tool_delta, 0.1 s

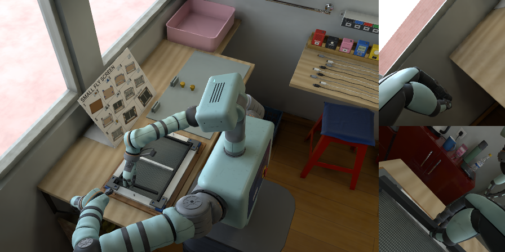R -241 1304 829, 2 100 -2, -40 -1 -92, 5, tips 13 29 105, 18 46 106, 4 47 105. L -413 1258 681, -8 100 4, 90 9 -42, 0, tips 12 -35 104, 18 -42 105, 4 -41 105. Base. Camera 1384, 0 75 66, 100 0 0

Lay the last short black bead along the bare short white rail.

R498501511497500506495t503516495i499488495m499496498 L500500500t501497499i500503499m500501500 B500500500
